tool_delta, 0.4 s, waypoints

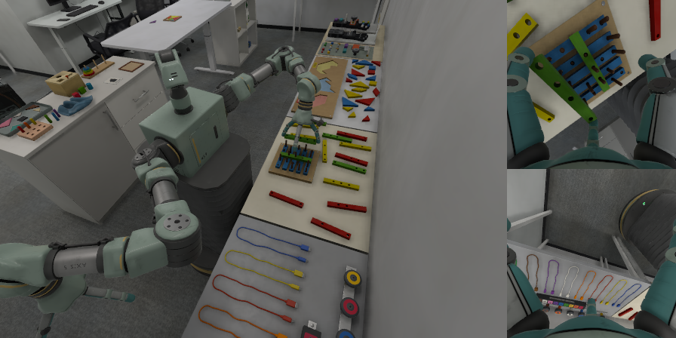R -445 641 141, 0 100 0, 49 0 87, 142, tips 0 -108 127, 96 55 129, -96 55 129. L 163 726 788, -13 94 -32, -34 -34 -88, 142, tips 0 80 146, 81 -41 141, -80 -40 142. Base. Camera 838, -4 75 66, 100 5 0

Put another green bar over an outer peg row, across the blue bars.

R500500500t500499499i500500500m500500500 L499498511500500500500t500501500i485503506m515503506 B500500500
